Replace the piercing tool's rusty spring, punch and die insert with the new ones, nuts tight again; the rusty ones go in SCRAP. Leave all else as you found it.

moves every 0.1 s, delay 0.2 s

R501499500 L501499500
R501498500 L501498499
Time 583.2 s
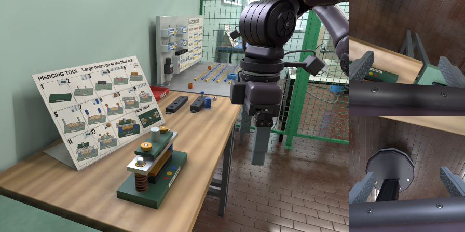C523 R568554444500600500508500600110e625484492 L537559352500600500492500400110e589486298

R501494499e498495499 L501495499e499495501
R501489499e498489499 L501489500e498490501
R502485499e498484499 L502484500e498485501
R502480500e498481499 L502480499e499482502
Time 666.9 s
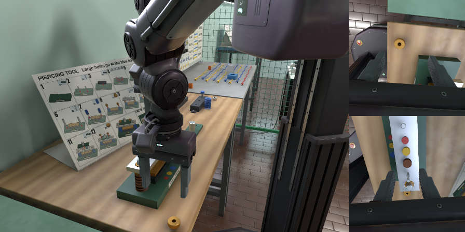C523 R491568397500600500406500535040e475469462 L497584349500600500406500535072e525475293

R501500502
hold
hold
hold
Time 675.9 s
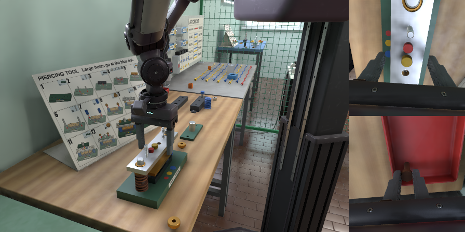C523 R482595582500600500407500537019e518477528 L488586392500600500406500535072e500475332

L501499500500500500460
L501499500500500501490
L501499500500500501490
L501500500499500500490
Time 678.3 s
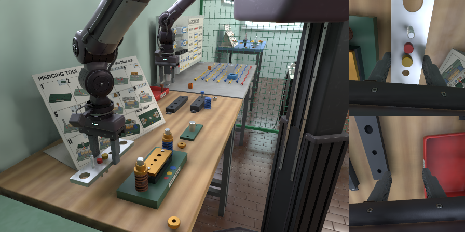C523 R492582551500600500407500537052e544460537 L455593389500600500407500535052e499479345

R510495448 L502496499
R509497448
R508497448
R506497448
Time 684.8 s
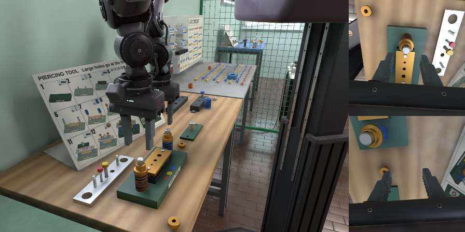C523 R490583431500600500406500534052e486480497 L481572372499600500406499535044e507466313

L502501500
L502511500
L501521500
L501526500
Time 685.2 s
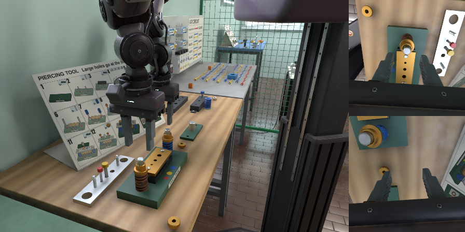C523 R490583432500600500406500534052e486480497 L481572372500600500406500535044e507467313

L501526501
L501520500e498510507
L501512499500499500460e498505506
L501505500500499500460
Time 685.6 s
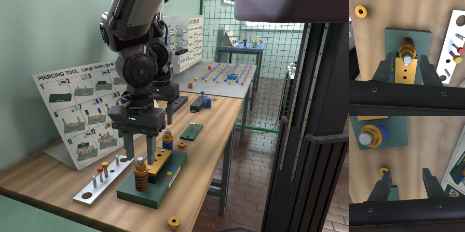C523 R490583432500600500406500534052e486480497 L481583372500600500406500535044e507473315

L502501500500500500460
hold
hold
L501499500500500501463
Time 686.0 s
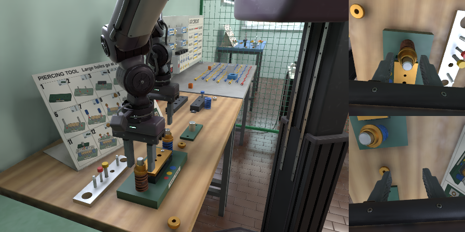C523 R490583432500600500406500534052e486480497 L482586372500600500406500535044e506474317

hold
hold
hold
hold
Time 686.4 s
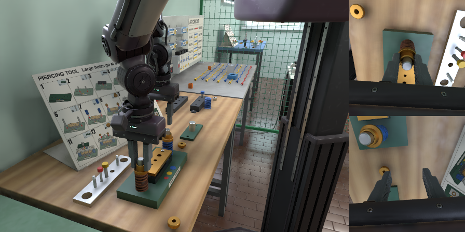C523 R490583432500600500406500534052e486480497 L482586372500600500406500535023e506474317

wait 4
L501500501
hold
hold
hold
L501493500
L501486500
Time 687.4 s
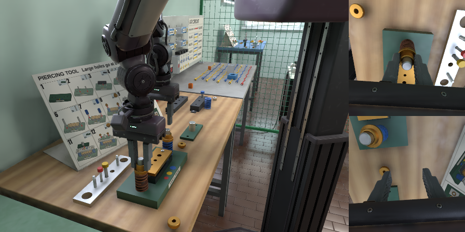C523 R490583432500600500406500534052e486480497 L481586373500600500406500535023e506474317

L501480500
R501498498 L501476499
R500490491 L500473498
R498481482 L499475494
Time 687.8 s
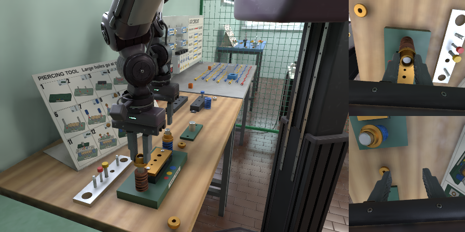C523 R490583432500600500406500534052e486480497 L481580373499600500406499535023e506472315

R497480469 L494481481
R495483457 L489487466
R494488452e483498454 L486492457e513488480
R495492451e484490449 L484496453e514489481
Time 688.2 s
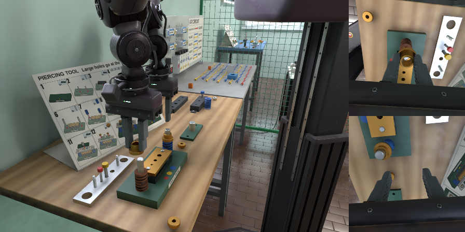C523 R488576421500600500406500534052e483479491 L479570367499600500406500535023e508466311

R494494452e489492448 L484498453
R494496452e495499451 L484500454500500500500
R495498453e499502455 L484503455
R495500454e503504454 L484505456
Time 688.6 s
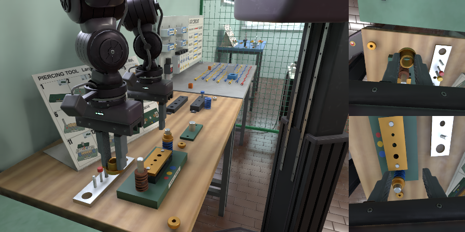C523 R485573399500600501406500534052e476477469 L472569346500600500406500535023e515461301

R494503455e506504455 L487509465
R495507458 L492511475
R496512471 L496506488
R498514486
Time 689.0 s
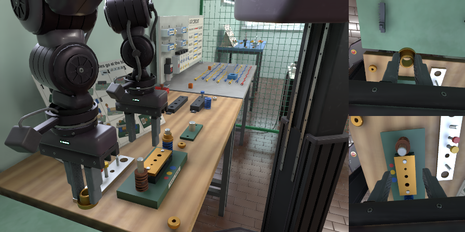C523 R482574378501600501406500534052e477478449 L465573329500600500406500535023e519461297

R499509497
R501502501 L502499503
hold
hold
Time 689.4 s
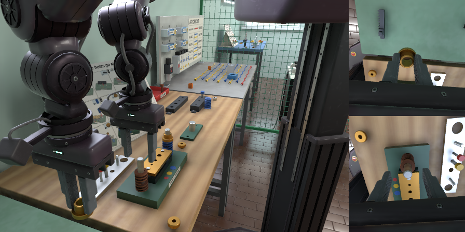C523 R481579372500600500406500534052e481481440 L464574327500600500406500535023e519462297

L501499500
hold
R500500503
R500500504 L501498503
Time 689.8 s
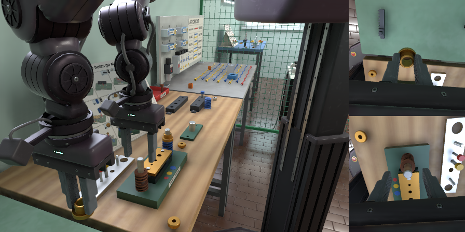C523 R481579372500600500406500534052e481481439 L464574326500600500406500535023e519462297

R501500504
hold
hold
R501501501
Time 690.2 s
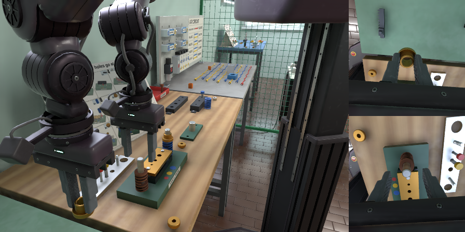C523 R481579373500600500406500534052e480481440 L464574327500600500406500535023e519462297

R501510501
R502520501
R502525501
R501525501
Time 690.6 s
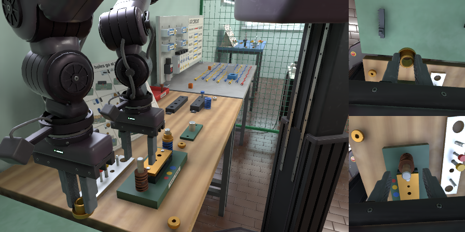C523 R481583373500600500406500534052e481482440 L464574327500600500406500535023e519462297

R501520501
R501512501499501501460
R500505502499500501460
R501501501500500500460
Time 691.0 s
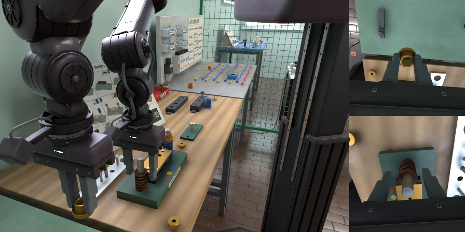C523 R481593372500600500406500535052e484488438 L464574327500600500406500535023e519462297

R501500501500500500460
R501499501500500500467
hold
hold
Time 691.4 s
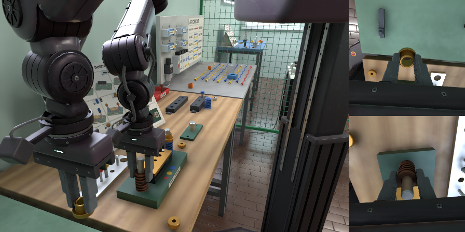C523 R481594372500600500406500535031e484489437 L464574327500600500406500535023e519462297

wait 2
R501492501
R501485501e496490501
R501478501
R501472502
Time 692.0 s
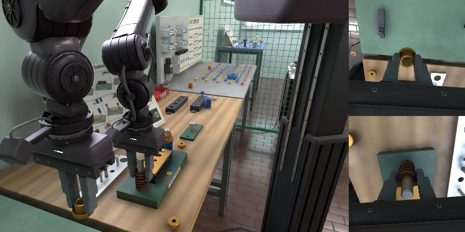C523 R481592372500600500406500535031e483487438 L464574327500600500406500535023e519462297

R501470502
R501471501
R501471501
R501471502e495484503
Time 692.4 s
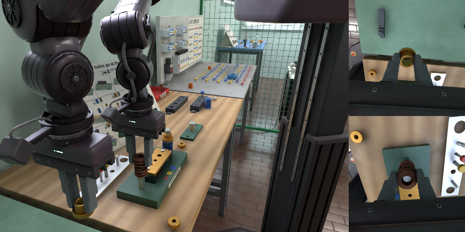C523 R481582372500600500406500535031e481483440 L464574327500600500406500535023e519462297

R502472506e494479504
R504475512e493476509
R508479527e491472520
R512483542e491478534
